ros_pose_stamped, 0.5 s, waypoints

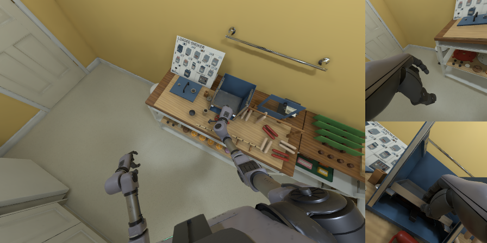R 513 -463 91, 45 -44 -77, 55 -55 64, 0, tips 16 38 123, 21 54 126, 5 53 126, -12 43 56, -28 40 50. L 362 237 126, 2 -27 -96, -99 -13 1, 36, tips 15 -11 124, 24 -81 126, 5 -43 74, -11 -40 66, -27 -38 59. Base. Camera 213 -19 935, 34 -12 -93, -33 -94 0
right_pose: {position: {x: 0.5130, y: -0.4626, z: 0.0909}, orientation: {x: 0.869, y: 0.362, z: 0.132, w: 0.311}}
right_gripper: {position: 0.0001}
right_thumb: {thumb_x: 0.0156, thumb_y: 0.0384, thumb_z: 0.1226}
right_index: {index_x: 0.0210, index_y: 0.0543, index_z: 0.1258}
right_middle: {middle_x: 0.0050, middle_y: 0.0528, middle_z: 0.1256}
right_ring: {ring_x: -0.0118, ring_y: 0.0427, ring_z: 0.0555}
right_little: {little_x: -0.0277, little_y: 0.0398, little_z: 0.0504}
left_pose: {position: {x: 0.3622, y: 0.2372, z: 0.1257}, orientation: {x: 0.744, y: -0.654, z: 0.098, w: 0.095}}
left_gripper: {position: 0.0362}
left_thumb: {thumb_x: 0.0146, thumb_y: -0.0110, thumb_z: 0.1243}
left_index: {index_x: 0.0236, index_y: -0.0813, index_z: 0.1255}
left_middle: {middle_x: 0.0050, middle_y: -0.0431, middle_z: 0.0743}
left_ring: {ring_x: -0.0113, ring_y: -0.0398, ring_z: 0.0661}
left_little: {little_x: -0.0271, little_y: -0.0378, little_z: 0.0592}
base: {forward: 0.0000, left: 0.0000, turn_left: 0.000}

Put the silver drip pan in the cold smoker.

right_pose: {position: {x: 0.5126, y: -0.4624, z: 0.0905}, orientation: {x: 0.868, y: 0.362, z: 0.132, w: 0.313}}
right_gripper: {position: 0.0199}
right_thumb: {thumb_x: 0.0155, thumb_y: 0.0270, thumb_z: 0.1232}
right_index: {index_x: 0.0222, index_y: 0.0650, index_z: 0.1251}
right_middle: {middle_x: 0.0050, middle_y: 0.0656, middle_z: 0.1244}
right_ring: {ring_x: -0.0118, ring_y: 0.0407, ring_z: 0.0605}
right_little: {little_x: -0.0277, little_y: 0.0388, little_z: 0.0544}
left_gripper: {position: 0.0360}
left_thumb: {thumb_x: 0.0146, thumb_y: -0.0103, thumb_z: 0.1243}
left_index: {index_x: 0.0232, index_y: -0.0809, index_z: 0.1255}
left_middle: {middle_x: 0.0050, middle_y: -0.0431, middle_z: 0.0736}
left_ring: {ring_x: -0.0114, ring_y: -0.0397, ring_z: 0.0654}
left_little: {little_x: -0.0273, little_y: -0.0378, little_z: 0.0590}
base: {forward: 0.0001, left: 0.0001, turn_left: 0.000}
